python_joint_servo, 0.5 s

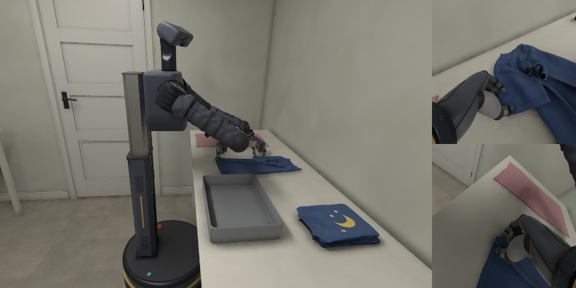R joints 59 12 -99 101 56 -48 7, 325 128 19, -5 -5 -100, 3 100 -5, 16, tips 15 26 124, 15 70 125, 6 44 74, -10 40 66, -21 39 60. L joints 45 43 -67 82 61 -32 33, 599 161 16, -5 -41 -91, -99 17 -2, 19, tips 16 -23 124, 15 -70 126, 7 -44 74, -10 -40 66, -22 -39 59. Torso joints 742. Base. Camera 135 -1159 592, 12 93 -35, 99 -12 4
right.servo_j([1.030, 0.208, -1.726, 1.757, 0.979, -0.831, 0.115])
right.gripper.move(0.016)
right.move_thumb(0.015, 0.026, 0.124)
right.move_index(0.015, 0.070, 0.125)
right.move_middle(0.006, 0.044, 0.074)
right.move_ring(-0.010, 0.040, 0.066)
right.move_little(-0.021, 0.039, 0.060)
left.servo_j([0.791, 0.742, -1.175, 1.426, 1.070, -0.558, 0.584])
left.gripper.move(0.019)
left.move_thumb(0.016, -0.023, 0.124)
left.move_index(0.015, -0.070, 0.126)
left.move_middle(0.007, -0.044, 0.074)
left.move_ring(-0.010, -0.040, 0.066)
left.move_little(-0.022, -0.039, 0.059)
torso.move(0.742)
base.move(0.000, 0.000, 0.000)

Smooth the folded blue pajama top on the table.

right.servo_j([1.029, 0.215, -1.727, 1.759, 0.981, -0.827, 0.110])
right.gripper.move(0.005)
right.move_thumb(0.015, 0.033, 0.124)
right.move_index(0.016, 0.062, 0.125)
right.move_middle(0.006, 0.044, 0.073)
right.move_ring(-0.010, 0.040, 0.065)
left.servo_j([0.789, 0.738, -1.177, 1.418, 1.070, -0.552, 0.579])
left.gripper.move(0.008)
left.move_thumb(0.015, -0.030, 0.124)
left.move_index(0.015, -0.060, 0.126)
left.move_little(-0.021, -0.040, 0.058)
